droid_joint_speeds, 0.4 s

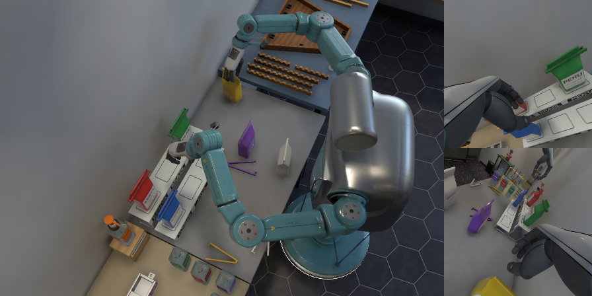R joints 82 65 -66 86 109 -72 -45, 515 -339 231, 0 1 -100, 46 89 0, 19, tips 15 30 124, 21 64 126, 4 64 125. L joints 103 26 -74 85 63 -89 56, 600 115 349, -1 -1 -100, -100 -1 1, 28, tips 15 -25 125, 21 -69 126, 4 -68 125. Torso joints 314. Base. Camera 272 676 1641, 14 -43 -89, -98 -20 -6

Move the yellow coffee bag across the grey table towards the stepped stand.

[-0.07, -0.11, 0.04, -0.53, 0.00, -0.04, -0.32, 0.80, 0.000, 0.000, 0.000, 0.000, 0.000, 0.000, 0.000, 0.000, 0.000, 0.00, 0.00, 0.00, 0.00, 0.00, 0.00, 0.00, 0.71, 0.000, 0.000, 0.000, 0.000, 0.000, 0.000, 0.000, 0.000, 0.000, 0.000, 0.000, 0.000, 0.000]
